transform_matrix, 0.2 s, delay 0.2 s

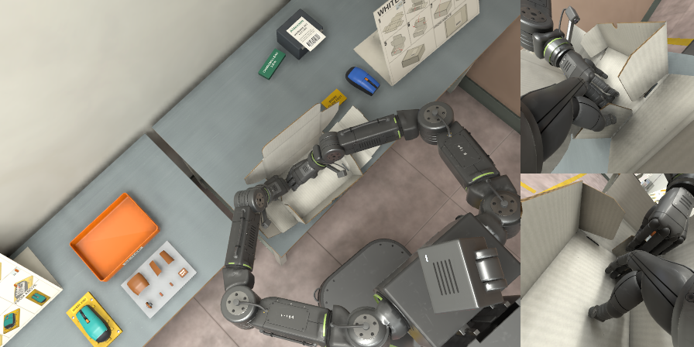R 497 27 14, 0 0 -100, 16 99 0, 62, tips 13 2 104, 18 77 105, 4 75 104, -10 76 102, -23 78 91. L 515 119 49, 15 -2 -99, 11 99 0, 0, tips 11 -32 104, 16 -43 106, 3 -42 104, -11 -40 102, -23 -40 91. Base. Camera 214 311 1540, 25 -12 -96, -63 -77 -7
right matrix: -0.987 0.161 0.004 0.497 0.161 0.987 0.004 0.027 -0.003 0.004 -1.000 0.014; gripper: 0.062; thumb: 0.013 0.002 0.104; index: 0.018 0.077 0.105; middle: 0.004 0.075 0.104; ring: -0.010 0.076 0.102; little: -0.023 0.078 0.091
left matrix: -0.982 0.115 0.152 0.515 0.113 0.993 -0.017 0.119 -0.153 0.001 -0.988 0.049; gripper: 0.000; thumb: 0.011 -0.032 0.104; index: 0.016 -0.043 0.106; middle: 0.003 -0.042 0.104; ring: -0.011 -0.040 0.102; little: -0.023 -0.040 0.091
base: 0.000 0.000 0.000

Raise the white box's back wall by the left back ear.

right matrix: -0.987 0.160 -0.001 0.496 0.160 0.987 -0.001 0.024 0.001 -0.001 -1.000 0.004; gripper: 0.047; thumb: 0.013 0.010 0.104; index: 0.018 0.073 0.106; middle: 0.004 0.074 0.105; little: -0.023 0.077 0.091
left matrix: -0.983 0.114 0.141 0.514 0.113 0.993 -0.017 0.119 -0.142 0.000 -0.990 0.044; thumb: 0.016 -0.058 0.091; index: 0.016 -0.027 0.098; middle: 0.003 -0.036 0.102; ring: -0.010 -0.037 0.101
